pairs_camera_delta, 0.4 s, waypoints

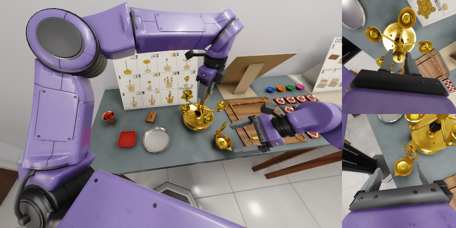R 246 91 430, -64 40 66, 15 -78 61, 94. L 135 -82 460, 0 62 78, 71 -56 44, 33. Base. Head 18 52. Camera 496, 0 -62 -79

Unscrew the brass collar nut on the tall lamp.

R: position x=+0 y=+0 z=+0 | L: position x=+0 y=-2 z=-1 rotation rx=+0.0 ry=-38.1 rz=-48.5 grip=-32 | head pan=+0.1 tilt=-0.2
